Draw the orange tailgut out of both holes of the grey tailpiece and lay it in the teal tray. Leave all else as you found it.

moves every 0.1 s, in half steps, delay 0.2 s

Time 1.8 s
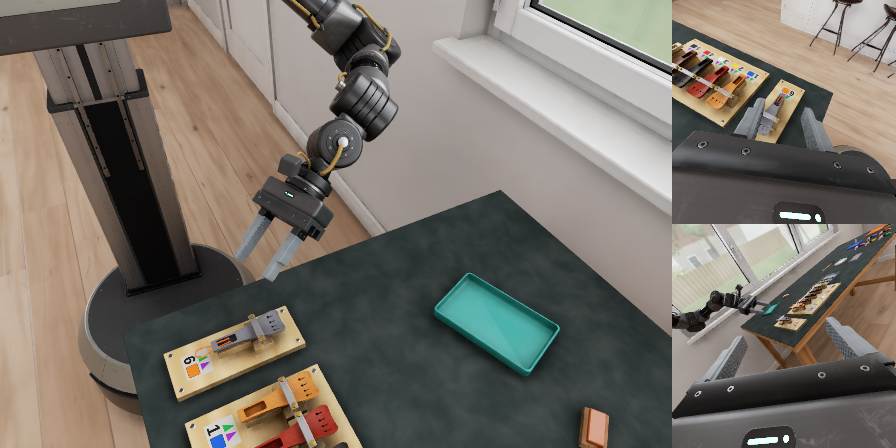C544 R362615362597507478477527406110e255607427 L470634367445553435428509569051e518602477

L444550438521524490497
L457550458518520491500
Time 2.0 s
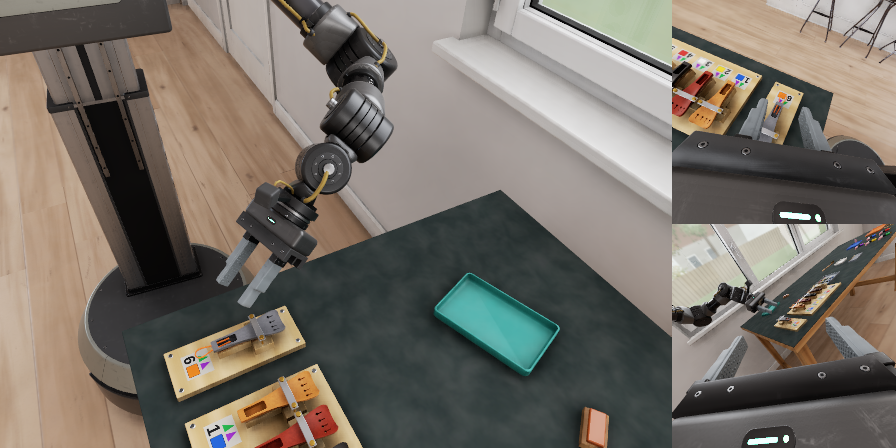C544 R362615362597507478477527406110e255607427 L466636360442558443433506574044e514600461

L472542476513514493500
L486528493507508495500
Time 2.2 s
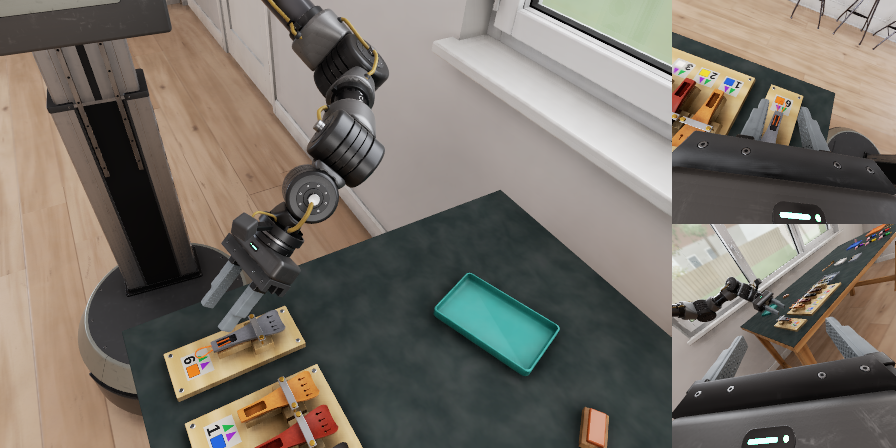C544 R362615362597507478477527406110e255607427 L460641354439564452440503580041e509597448

hold
hold
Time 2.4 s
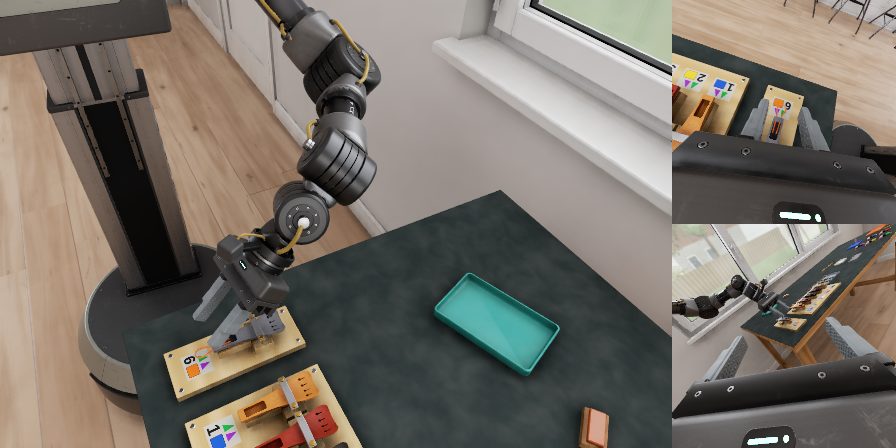C544 R362615362597507478477527406110e255607427 L456645351438567459445500583041e505595440

hold
hold
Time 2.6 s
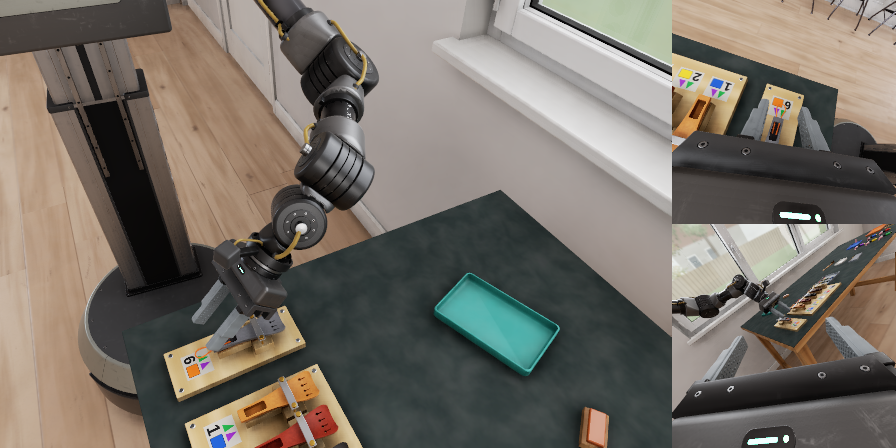C544 R362615362597507478477527406110e255607427 L456647351439568461446500584041e504595439

L496510495500500500496
L490520493500500500490
L485532490
